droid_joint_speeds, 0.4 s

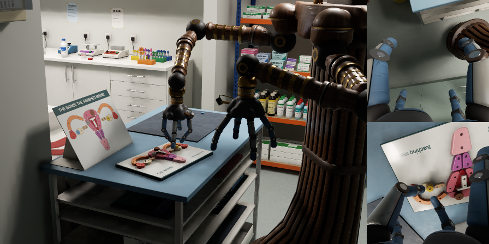R joints 35 97 -118 107 88 -61 87, 629 -134 70, 0 0 -100, 96 -27 0, 27, tips 0 -23 178, 141 0 162, 0 23 178, -141 0 162. L joints 86 77 -83 131 84 -103 132, 479 432 233, 0 0 -100, -2 -100 0, 195, tips 0 110 179, 110 0 179, 0 -110 179, -110 0 179. Torso joints 405. Base. Camera 964 1904 774, -17 -94 -29, -98 17 1

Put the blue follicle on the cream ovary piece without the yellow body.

[0.48, 0.19, -0.05, 0.35, 0.00, 0.08, -0.15, 0.86, 0.000, 0.000, 0.000, 0.006, 0.000, -0.003, 0.000, 0.000, 0.000, -0.002, 0.000, -0.001, 0.00, 0.01, 0.02, 0.00, 0.02, -0.01, 0.00, 0.00, 0.000, 0.000, 0.000, 0.000, 0.000, 0.000, 0.000, 0.000, 0.000, 0.000, 0.000, 0.000, -0.010, 0.000, 0.000, 0.000]
